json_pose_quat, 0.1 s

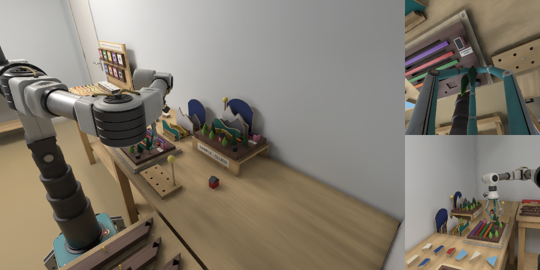R 348 -253 79, -6 9 -99, -81 -58 0, 20, tips 0 -16 198, 14 8 199, -14 9 199. Base. Camera 31 -996 554, 56 67 -48, 76 -65 -2
{"arm": {"position": [0.348, -0.253, 0.079], "rotation": [0.024, -0.888, 0.457, 0.047], "gripper": 0.020, "thumb": [0.000, -0.016, 0.198], "index": [0.014, 0.008, 0.199], "middle": [-0.014, 0.009, 0.199]}, "base": [0.000, 0.000, 0.000]}

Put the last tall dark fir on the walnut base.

{"arm": {"position": [0.349, -0.252, 0.078], "rotation": [0.020, -0.888, 0.457, 0.040], "gripper": 0.005, "thumb": [0.000, -0.002, 0.193], "index": [-0.006, -0.004, 0.190], "middle": [0.006, -0.003, 0.191]}}
